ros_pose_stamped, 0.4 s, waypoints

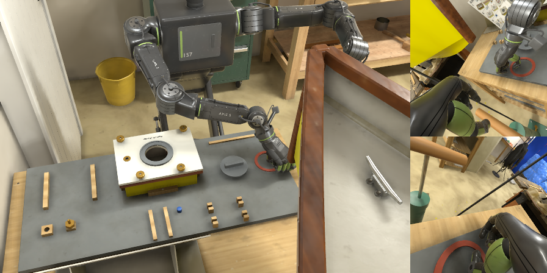R 532 187 20, 0 0 -100, 77 64 0, 13, tips 17 27 106, 17 67 107, 6 44 74, -10 40 66, -21 39 60. L 476 378 192, 1 -1 -100, -80 60 -1, 22, tips 15 -21 124, 15 -73 125, 7 -43 74, -10 -40 66, -21 -39 60. Base. Camera 1373 -308 1095, -69 18 -70, 25 97 1
right_pose: {position: {x: 0.5322, y: 0.1870, z: 0.0203}, orientation: {x: 0.427, y: 0.904, z: 0.002, w: 0.001}}
right_gripper: {position: 0.0128}
right_thumb: {thumb_x: 0.0170, thumb_y: 0.0274, thumb_z: 0.1065}
right_index: {index_x: 0.0173, index_y: 0.0667, index_z: 0.1075}
right_middle: {middle_x: 0.0064, middle_y: 0.0438, middle_z: 0.0741}
right_ring: {ring_x: -0.0099, ring_y: 0.0401, ring_z: 0.0662}
right_little: {little_x: -0.0213, little_y: 0.0391, little_z: 0.0597}
left_pose: {position: {x: 0.4757, y: 0.3782, z: 0.1916}, orientation: {x: -0.450, y: 0.893, z: -0.004, w: 0.002}}
left_gripper: {position: 0.0222}
left_thumb: {thumb_x: 0.0153, thumb_y: -0.0209, thumb_z: 0.1243}
left_index: {index_x: 0.0149, index_y: -0.0731, index_z: 0.1254}
left_middle: {middle_x: 0.0067, middle_y: -0.0431, middle_z: 0.0743}
left_ring: {ring_x: -0.0097, ring_y: -0.0401, ring_z: 0.0661}
left_little: {little_x: -0.0210, little_y: -0.0394, little_z: 0.0598}
base: {forward: 0.0000, left: 0.0000, turn_left: 0.000}

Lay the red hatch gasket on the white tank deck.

right_pose: {position: {x: 0.5322, y: 0.1868, z: 0.0127}, orientation: {x: 0.427, y: 0.904, z: 0.003, w: 0.002}}
right_gripper: {position: 0.0130}
right_thumb: {thumb_x: 0.0171, thumb_y: 0.0273, thumb_z: 0.1065}
right_index: {index_x: 0.0169, index_y: 0.0665, index_z: 0.1074}
right_middle: {middle_x: 0.0063, middle_y: 0.0438, middle_z: 0.0744}
right_ring: {ring_x: -0.0099, ring_y: 0.0402, ring_z: 0.0665}
right_little: {little_x: -0.0214, little_y: 0.0386, little_z: 0.0594}
left_pose: {position: {x: 0.4757, y: 0.3780, z: 0.1915}, orientation: {x: -0.450, y: 0.893, z: -0.004, w: 0.002}}
left_gripper: {position: 0.0219}
left_thumb: {thumb_x: 0.0150, thumb_y: -0.0202, thumb_z: 0.1243}
left_index: {index_x: 0.0149, index_y: -0.0728, index_z: 0.1254}
left_middle: {middle_x: 0.0066, middle_y: -0.0431, middle_z: 0.0745}
left_ring: {ring_x: -0.0097, ring_y: -0.0406, ring_z: 0.0655}
left_little: {little_x: -0.0208, little_y: -0.0394, little_z: 0.0599}
